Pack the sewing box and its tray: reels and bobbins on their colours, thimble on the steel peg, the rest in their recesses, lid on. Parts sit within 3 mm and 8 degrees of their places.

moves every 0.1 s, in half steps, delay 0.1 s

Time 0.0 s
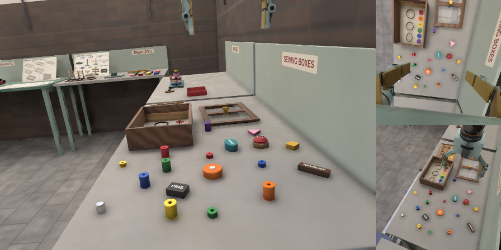C518 R527496425500600500600500499176e448362353

hold
R500504500
R500514500e500514500
R500530500e500530500
R500546500e500544500
R500554500e501548503
R500554500e501548503
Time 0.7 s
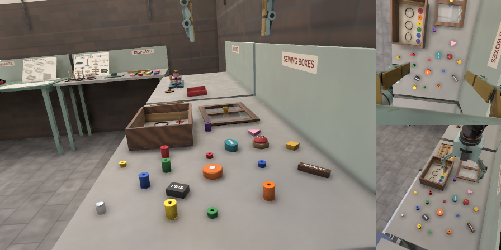C518 R527502425500600500600500499176e448367353

R499548502e500544500
R500542500e500542500
R500540500e500542500
R500540500e500542500
R500544500e500544500
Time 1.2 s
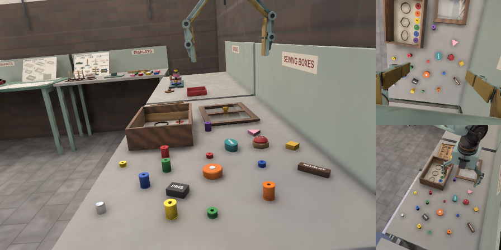C518 R527514425500600500600500499176e449378353

R500544500e500544500
R500544500e500544500
R500540500e498542499
R500536500e498542499
R500528500e497536497
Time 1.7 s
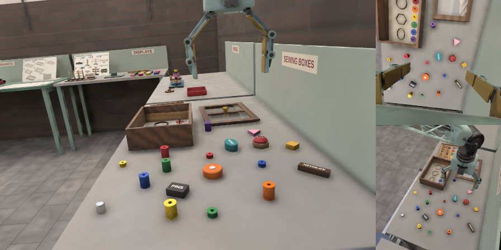C518 R527526425500600500600500499176e449392353

hold
hold
hold
hold
hold
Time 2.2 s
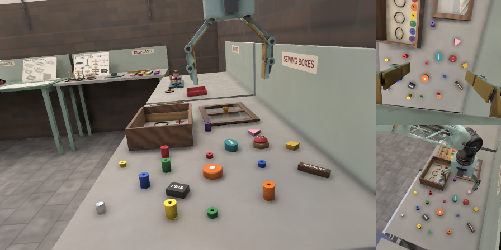C518 R527528425500600500600500499176e448394353

R497504497500500500460
R496506492500500500460
R490516481500500500460
R481526470
R470542450500500500460
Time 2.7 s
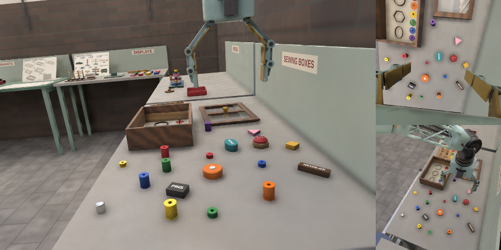C518 R526530424500600500600500499166e448393352

R461554432500500500460
R457566420500500500460
R455572419500500500460
R455574421497500501460
R457578426497500501463
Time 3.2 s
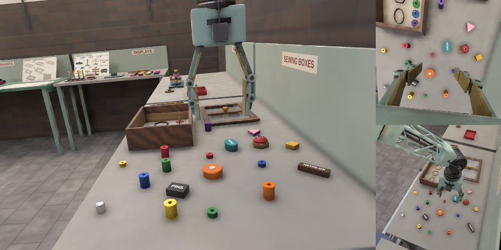C518 R517545407501600501600499499105e445388345

R465578440
R473574452
R485556473
R493542489
R497522497
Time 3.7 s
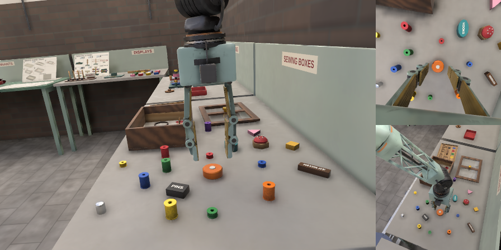C518 R509563393501600501600499499068e449389344

R500512500
hold
hold
hold
R499508502
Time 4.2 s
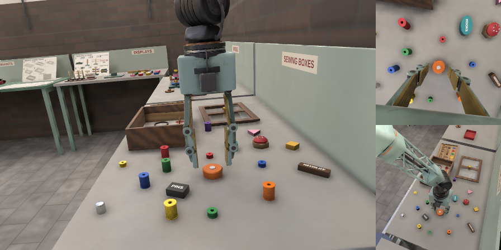C518 R509566392500600500600500499068e450391345

R501516503
R501526503
R500526500
R500522500
R500512500
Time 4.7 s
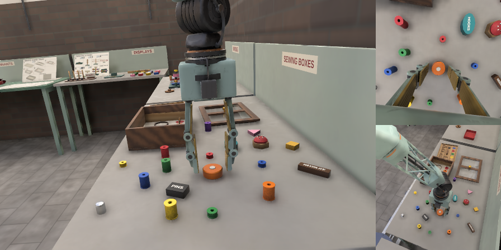C518 R509571393500600500600500499068e452394347

hold
hold
hold
R500500500500500500472
hold
hold
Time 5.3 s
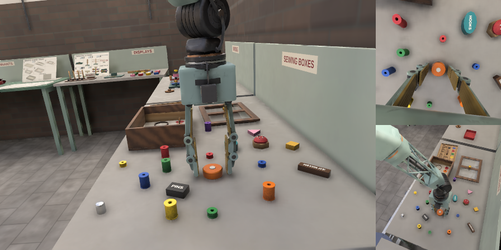C518 R509572393500600500600500499067e453394348

hold
hold
hold
R500498500
R500494500500500500490
R500482500
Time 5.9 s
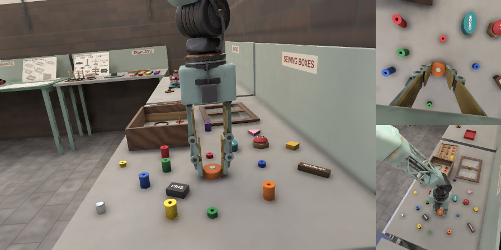C518 R509572393500600500600500499047e453394347

R500468500
R498446506
R496422516
R487408534
R480410554
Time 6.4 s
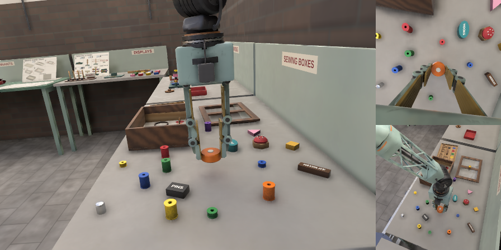C518 R508559395501600500600499499047e447389344

R471430577
R465454594
R461478605
R459498609
R459510611
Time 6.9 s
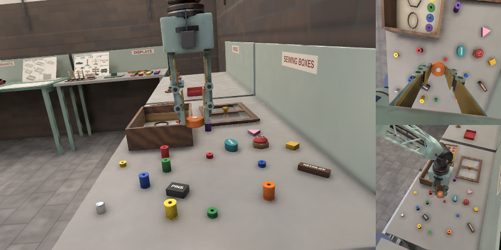C518 R500545416501600499600499499047e437386349

R459516611
R459518611
R459518611
R457518610
R459518609
